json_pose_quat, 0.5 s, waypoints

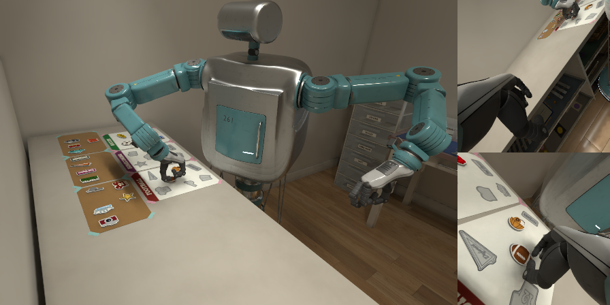R 313 -162 9, 0 0 -100, -95 32 0, 4, tips 18 32 107, 19 57 108, 6 43 74. L 273 459 132, 0 0 -100, -77 64 0, 28, tips 16 -17 107, 16 -76 107, 6 -44 75. Base. Camera 983 429 535, -80 -44 -41, -51 86 7
{"right": {"position": [0.313, -0.162, 0.009], "rotation": [0.001, 0.584, -0.812, 0.001], "gripper": 0.004, "thumb": [0.018, 0.032, 0.107], "index": [0.019, 0.057, 0.108], "middle": [0.006, 0.043, 0.074]}, "left": {"position": [0.273, 0.459, 0.132], "rotation": [0.001, 0.422, -0.906, 0.001], "gripper": 0.028, "thumb": [0.016, -0.017, 0.107], "index": [0.016, -0.076, 0.107], "middle": [0.006, -0.044, 0.075]}, "base": [0.000, 0.000, 0.000]}

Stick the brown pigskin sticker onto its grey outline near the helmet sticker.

{"right": {"position": [0.313, -0.162, -0.001], "gripper": 0.000, "thumb": [0.018, 0.039, 0.107], "index": [0.019, 0.052, 0.108], "middle": [0.007, 0.043, 0.074]}, "left": {"thumb": [0.017, -0.017, 0.106], "index": [0.016, -0.077, 0.107]}}
